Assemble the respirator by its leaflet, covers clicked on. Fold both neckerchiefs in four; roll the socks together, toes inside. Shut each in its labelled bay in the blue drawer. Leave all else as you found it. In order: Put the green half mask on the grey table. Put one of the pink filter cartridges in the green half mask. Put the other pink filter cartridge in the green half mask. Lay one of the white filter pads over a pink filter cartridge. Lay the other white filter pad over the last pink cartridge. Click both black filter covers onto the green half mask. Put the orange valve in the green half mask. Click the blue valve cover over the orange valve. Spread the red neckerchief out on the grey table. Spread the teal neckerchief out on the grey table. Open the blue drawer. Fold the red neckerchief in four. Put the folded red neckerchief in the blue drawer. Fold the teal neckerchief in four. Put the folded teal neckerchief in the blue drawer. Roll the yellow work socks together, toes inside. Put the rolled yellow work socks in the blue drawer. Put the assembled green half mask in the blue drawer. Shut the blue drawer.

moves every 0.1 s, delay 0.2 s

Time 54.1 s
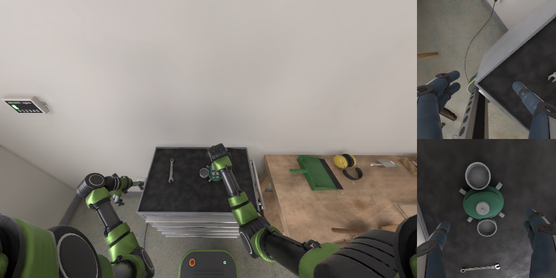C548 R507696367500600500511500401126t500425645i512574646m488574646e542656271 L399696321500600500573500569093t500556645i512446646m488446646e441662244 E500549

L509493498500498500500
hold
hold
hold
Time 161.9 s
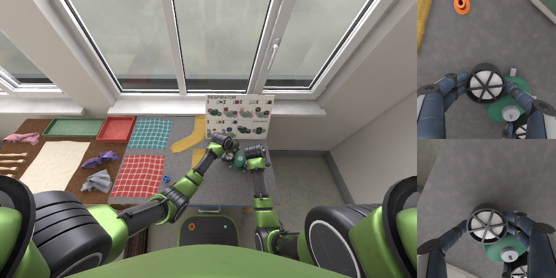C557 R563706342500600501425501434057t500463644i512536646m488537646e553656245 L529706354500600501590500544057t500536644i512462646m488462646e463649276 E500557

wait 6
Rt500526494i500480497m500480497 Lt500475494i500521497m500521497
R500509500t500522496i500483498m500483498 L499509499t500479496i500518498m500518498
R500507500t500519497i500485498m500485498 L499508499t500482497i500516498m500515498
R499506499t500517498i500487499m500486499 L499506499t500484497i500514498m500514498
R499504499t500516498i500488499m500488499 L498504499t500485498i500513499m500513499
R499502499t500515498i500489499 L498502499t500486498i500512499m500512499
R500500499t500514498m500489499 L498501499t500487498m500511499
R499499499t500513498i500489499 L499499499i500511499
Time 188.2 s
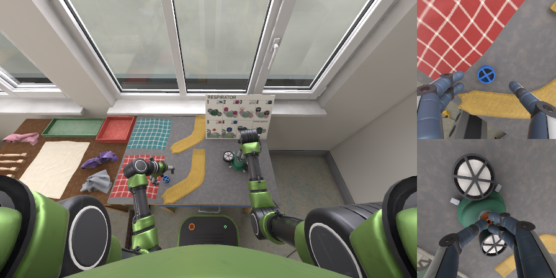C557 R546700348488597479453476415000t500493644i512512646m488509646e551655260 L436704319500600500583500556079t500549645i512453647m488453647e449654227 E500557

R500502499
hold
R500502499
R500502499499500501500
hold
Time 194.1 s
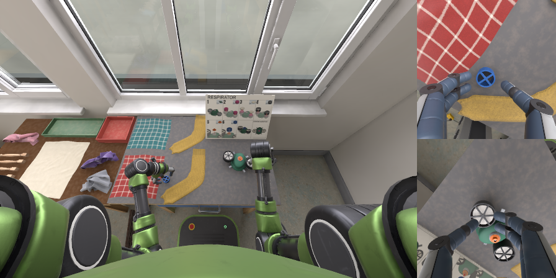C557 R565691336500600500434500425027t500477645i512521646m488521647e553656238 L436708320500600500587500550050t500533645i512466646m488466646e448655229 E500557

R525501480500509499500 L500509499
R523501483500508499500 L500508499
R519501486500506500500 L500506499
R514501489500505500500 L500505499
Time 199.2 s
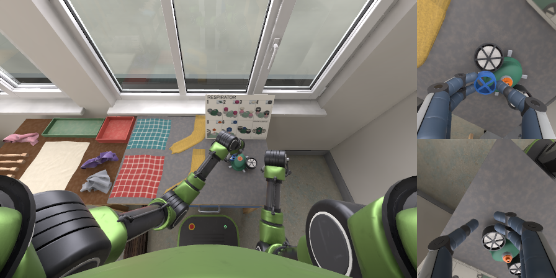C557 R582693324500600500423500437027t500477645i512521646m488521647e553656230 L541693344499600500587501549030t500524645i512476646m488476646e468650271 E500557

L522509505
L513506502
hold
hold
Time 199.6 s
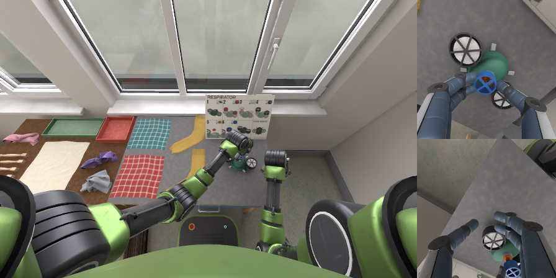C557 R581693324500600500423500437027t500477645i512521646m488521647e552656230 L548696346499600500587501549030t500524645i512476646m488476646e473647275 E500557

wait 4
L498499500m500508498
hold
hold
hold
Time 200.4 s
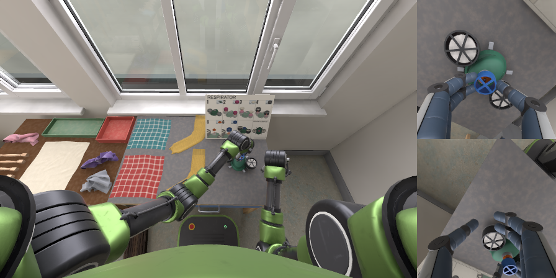C557 R581693324500600500423500437027t500477645i512521646m488521647e552656230 L548697346500600500587500549030t500524645i512476646m488476646e474647275 E500557

L499500498
hold
L499501497
L499502496
L499503497
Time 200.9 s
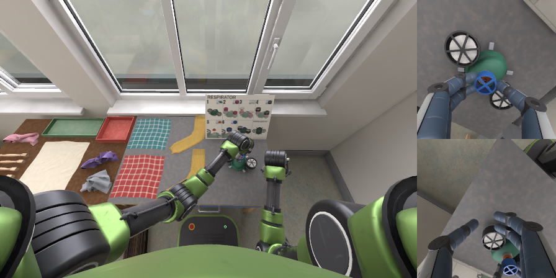C557 R581693324500600500423500437027t500477645i512521646m488521647e552656230 L548697346500600500587500549030t500524645i512476646m488476646e473647275 E500557

L499503497
L499504498
L499504499
L499503499
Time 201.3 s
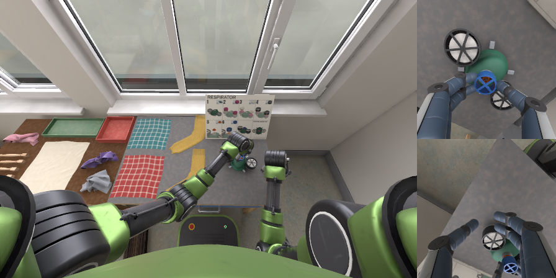C557 R581693324500600500423500437027t500477645i512521646m488521647e552656230 L548698345500600500587500549030t500524645i512476646m488476646e473648274 E500557

L499503499500499499500
hold
L499502499
L499501499500500500500
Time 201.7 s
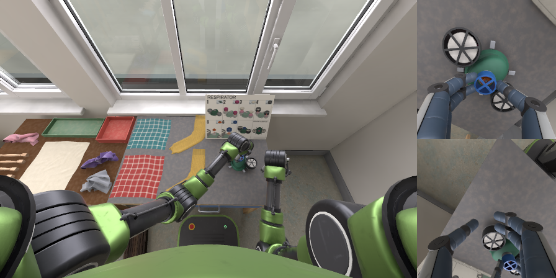C557 R581693324500600500423500437027t500477645i512521646m488521647e552656230 L548699345500600500587500549030t500524645i512476646m488476646e473648274 E500557

L499500499
hold
hold
hold
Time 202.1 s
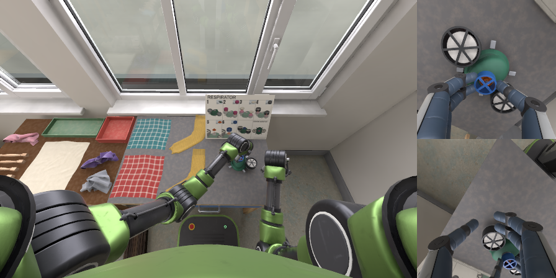C557 R581693324500600500423500437027t500477645i512521646m488521647e552656230 L548700345500600500587500549030t500524645i512476646m488476646e473648274 E500557

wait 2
L500500499
L500500499500501500500
L500501499
hold
L499501499
hold
L499501499
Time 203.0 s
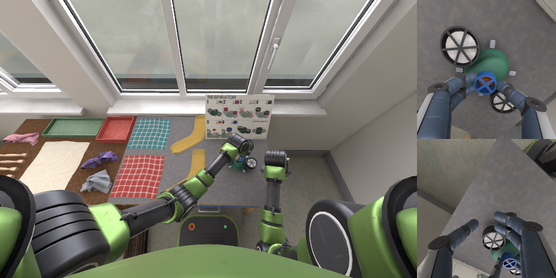C557 R581693324500600500423500437027t500477645i512521646m488521647e552656230 L548700345500600500588500548030t500524645i512476646m488476646e473648274 E500557

L499501499
L499501499
L499501499
L499501499
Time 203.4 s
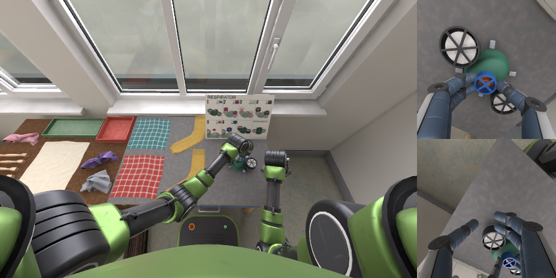C557 R581693324500600500423500437027t500477645i512521646m488521647e552656230 L548701345500600500588500548030t500524645i512476646m488476646e473648274 E500557

L499501499
L499502499
hold
L499503499
L499499499
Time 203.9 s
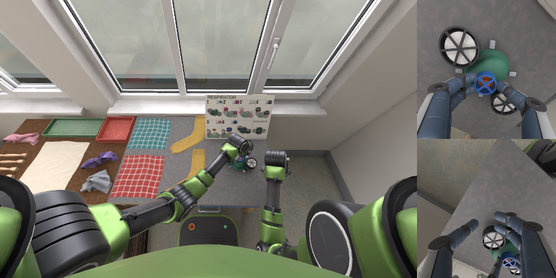C557 R581693324500600500423500437027t500477645i512521646m488521647e552656230 L548701345500600500588500548030t500524645i512476646m488477646e473648274 E500557

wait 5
Lt500490498i500507499m500510497
Lt500483495i500513497m500515495
Lt500478492i500517495m500519493
hold
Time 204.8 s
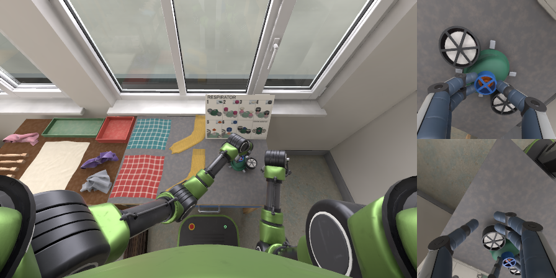C557 R581693324500600500423500437027t500477645i512521646m488521647e552656230 L548701345500600500588500548029t500523645i512477646m488477646e473648274 E500557

Lt500478491i500517495m500519493
hold
hold
L499500499
hold
L499501499
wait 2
L499502499
hold
L499503499
hold
L499504499
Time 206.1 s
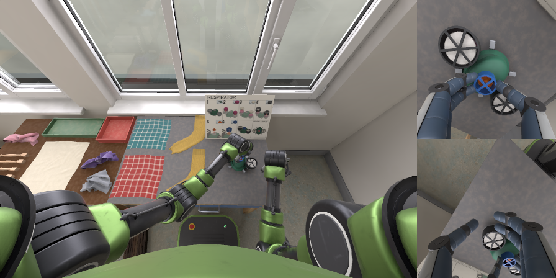C557 R581693324500600500423500437027t500477645i512521646m488521647e552656230 L548701345500600500588500548028t500523644i512477646m488477646e473648275 E500557

hold
hold
L499505499
hold
L499506498
hold
hold
L499507499
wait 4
Lt500480493i500518494m500520493
L498507498
hold
hold
Lt500476490i500520493m500522492
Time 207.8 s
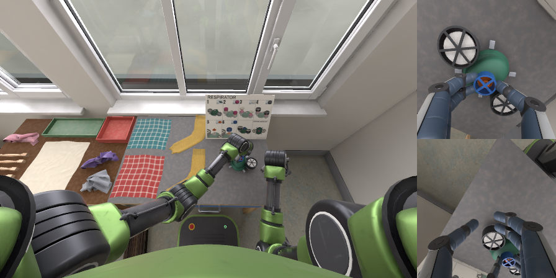C557 R579692327500600500423500436027t500477645i512521646m488521647e550655232 L546701348500600500587500549028t500522644i512477646m488477645e471647277 E500557

Lt500474489i500522492m500523491
L499508498m500524491
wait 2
L498509498
hold
L498510498t500473487m500522493
hold
L498511498
hold
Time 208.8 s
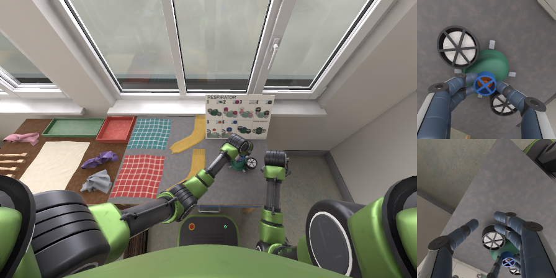C557 R579692327500600500423500436027t500477645i512521646m488521647e550655232 L546701348500600500587500549028t500522644i512477646m488477646e471647277 E500557

hold
L498510498
hold
hold
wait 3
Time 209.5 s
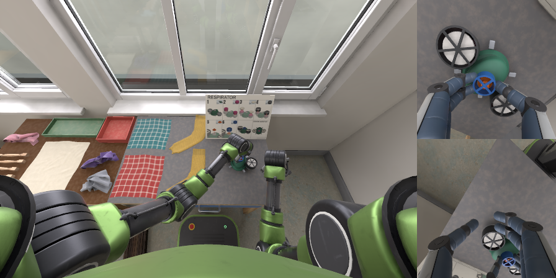C557 R579692327500600500423500436027t500477645i512521646m488521647e550655232 L546701348500600500587500549028t500521643i512476646m488476646e471647277 E500557

hold
L498509498t500478492i500520494m500520494
L498508498t500481493i500518495m500518495
L498507498t500483494i500517495m500516495
L498505498t500484495i500515496m500515496
L498504498t500485495m500514496
L498502498t500485496i500514497m500513497
L499501498t500485496i500513497
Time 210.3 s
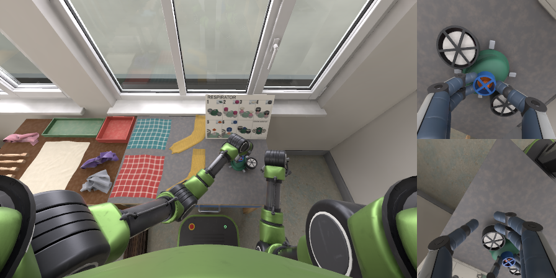C557 R579692327500600500423500436027t500477645i512521646m488521647e550655232 L546701348500600500587500549029t500522644i512476646m488476646e471647277 E500557

L499499498t500485496m500512497
L499498498i500512497
L499497498t500485495
L499497498
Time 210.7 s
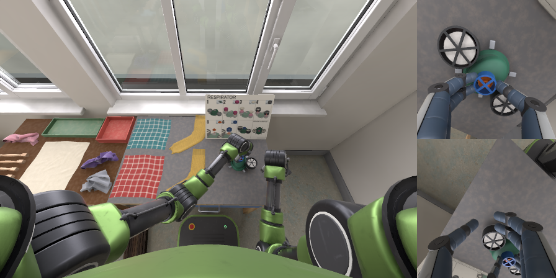C557 R581693325500600500423500437027t500477645i512521646m488521647e553656230 L549701345500600500588500548029t500523645i512477646m488477646e473648275 E500557

L499496499m500511497
hold
hold
hold
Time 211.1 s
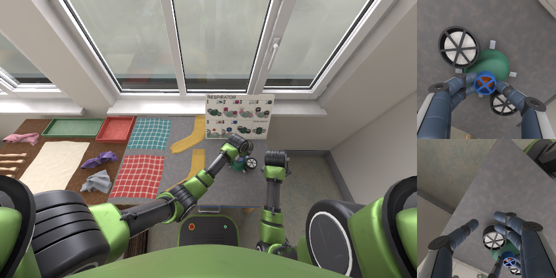C557 R581693324500600500423500437027t500477645i512521646m488521647e552656230 L548701345500600500588500548029t500523645i512476646m488476646e473648274 E500557

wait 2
L499500499
hold
L499501499
L499501499
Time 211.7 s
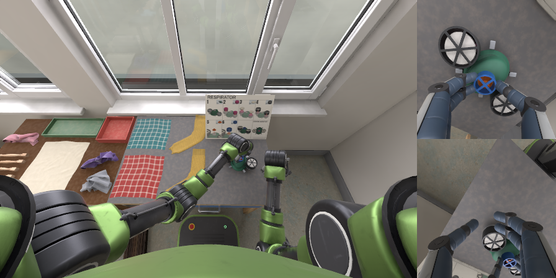C557 R581693324500600500423500437027t500477645i512521646m488521647e552656230 L548701345500600500588500548029t500523645i512476646m488476646e473648274 E500557

hold
L499500499
hold
hold
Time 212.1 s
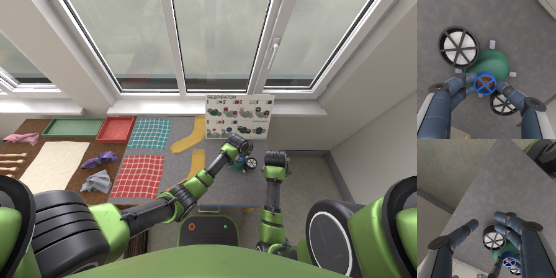C557 R581693324500600500423500437027t500477645i512521646m488521647e552656230 L548701345500600500588500548029t500523645i512476646m488476646e473648274 E500557

Lt500492498i500506499m500506499
Lt500499500i500501500m500501500
Lt500501500i500498500m500498500
Lt500503500i500497500m500497500
Lt500503500i500496500m500496500
Lt500506500i500494500m500494500
Lt500506500
hold
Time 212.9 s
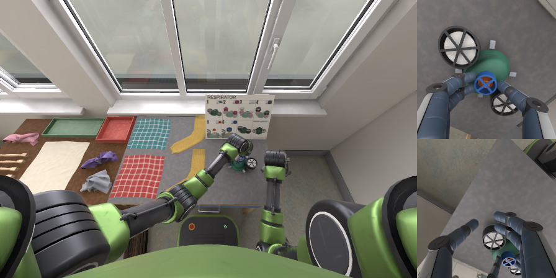C557 R581693324500600500423500437027t500477645i512521646m488521647e552656230 L548701345500600500588500548039t500528645i512472647m488472646e473648274 E500557

hold
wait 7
L499493499
L499485499
L499477499
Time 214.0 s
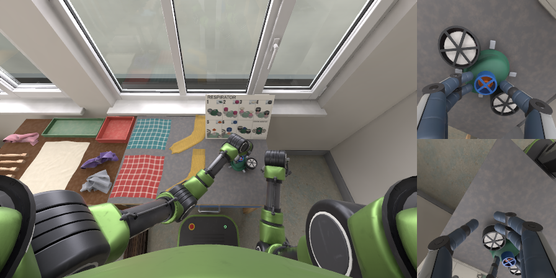C557 R581693324500600500423500437027t500477645i512521646m488521647e552656230 L548701345500600500588500548047t500532645i512469647m488469646e473648274 E500557

L497472499
L490472499500499500500
L480476498500497500500
L471483497
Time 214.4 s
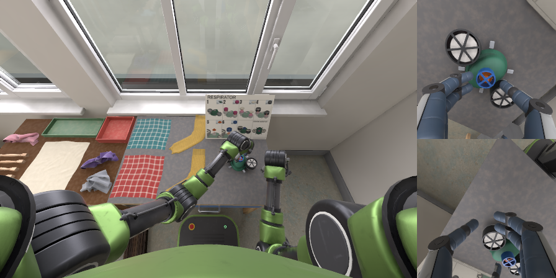C557 R581693324500600500423500437027t500477645i512521646m488521647e552656230 L548694345500600500588500548047t500532645i512469647m488469646e473648274 E500557

L466489497500496500500
L464492497500496500500
L464493497500496500500
L466494497500497500500
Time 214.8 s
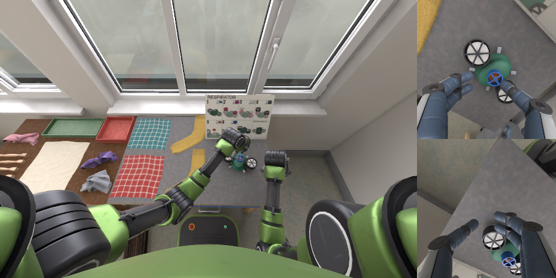C557 R581693324500600500423500437027t500477645i512521646m488521647e552656230 L539688345500600500586500552047t500532645i512469647m488469646e467651271 E500557

L470494497500497500500
L476495498
L482496498500498501500
L488497499
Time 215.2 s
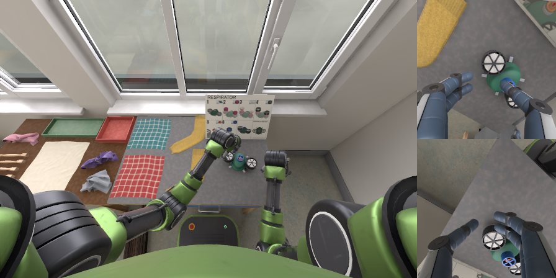C557 R579692326500600500423500436027t500477645i512521646m488521647e550655232 L525686346501600500583499555047t500532645i512469647m488469646e459652269 E500557

L494499499
hold
hold
hold
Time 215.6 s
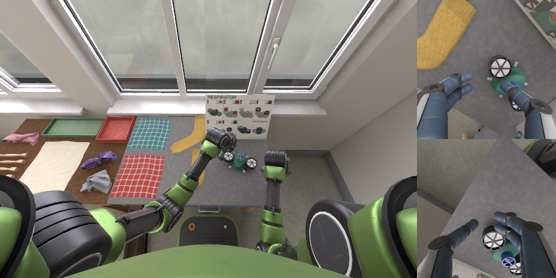C557 R579692326500600500423500436027t500477645i512521646m488521647e550655232 L521685346500600500583500556047t500532645i512469647m488469646e458652268 E500557

hold
B500503500
B499513500
B498527500
L495499498500500499500 B498540500
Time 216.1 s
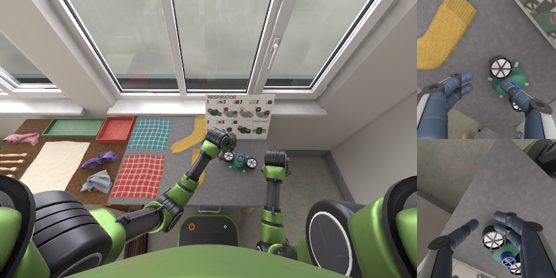C557 R580693324500600500423500437027t500477645i512521646m488521647e550656230 L523686344499600500583501556047t500532645i512469647m488469646e458653266 E500557

B498550500
B497558499
L499499500 B496561499
B496560500
